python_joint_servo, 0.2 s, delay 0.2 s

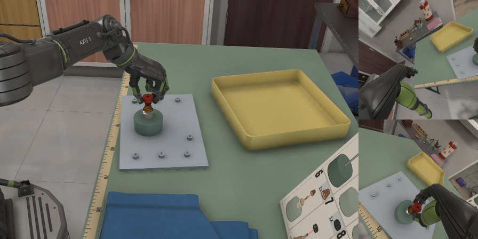R joints 120 62 -121 114 69 -58 61, 503 -273 106, 0 1 -100, 100 -1 0, 20, tips 15 28 124, 24 63 126, 6 62 126, -10 42 57, -22 42 52. L joints 122 25 -80 105 88 -99 80, 426 36 320, 0 0 -100, -100 0 0, 96, tips 15 12 123, 21 -106 124, 4 -106 125, -13 -107 122, -28 -104 102. Torso joints 298. Base. Camera 242 -1106 674, 31 75 -59, 93 -36 4
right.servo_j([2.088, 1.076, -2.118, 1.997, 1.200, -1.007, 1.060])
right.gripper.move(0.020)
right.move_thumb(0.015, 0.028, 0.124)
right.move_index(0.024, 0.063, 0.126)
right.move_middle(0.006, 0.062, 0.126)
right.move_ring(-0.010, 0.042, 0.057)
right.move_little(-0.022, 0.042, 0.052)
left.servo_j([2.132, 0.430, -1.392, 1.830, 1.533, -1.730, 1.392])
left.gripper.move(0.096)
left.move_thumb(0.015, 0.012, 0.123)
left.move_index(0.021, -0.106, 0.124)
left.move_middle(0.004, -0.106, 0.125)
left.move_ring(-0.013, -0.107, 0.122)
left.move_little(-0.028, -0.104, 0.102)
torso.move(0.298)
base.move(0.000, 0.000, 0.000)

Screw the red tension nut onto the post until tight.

right.servo_j([2.008, 0.811, -2.040, 1.929, 1.199, -1.562, 1.959])
right.gripper.move(0.005)
right.move_thumb(0.015, 0.037, 0.122)
right.move_index(0.023, 0.057, 0.124)
right.move_middle(0.006, 0.055, 0.123)
right.move_ring(-0.010, 0.042, 0.056)
right.move_little(-0.022, 0.042, 0.051)
left.servo_j([2.133, 0.431, -1.391, 1.832, 1.533, -1.730, 1.393])
